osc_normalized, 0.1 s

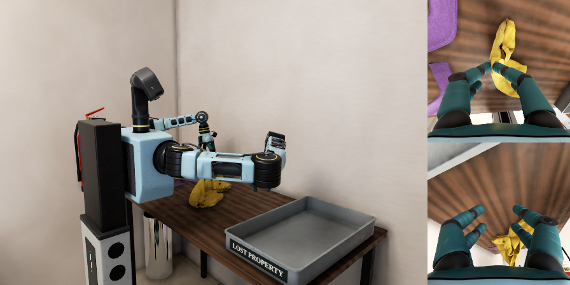R 486 -222 146, 2 33 -95, -94 32 9, 45, tips 19 -31 131, 19 30 131, -19 31 131, -19 -31 131. L 538 196 189, 6 -17 -98, 14 -98 17, 0, tips 19 -3 129, 19 -18 131, -19 -40 131, -19 31 131. Base. Camera -434 -1013 562, 63 75 -18, 77 -64 0

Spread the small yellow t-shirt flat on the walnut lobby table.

[0.000, 0.011, 0.003, 0.034, -0.023, 0.033, 0.20, 0.000, 0.000, 0.000, 0.000, 0.000, 0.000, 0.000, 0.000, 0.000, 0.000, 0.000, 0.000, -0.014, -0.040, 0.046, 0.000, -0.016, 0.001, 0.99, 0.000, 0.000, 0.000, 0.000, 0.000, 0.000, 0.000, 0.000, 0.000, 0.000, 0.009, 0.000, 0.000, 0.000, 0.000]
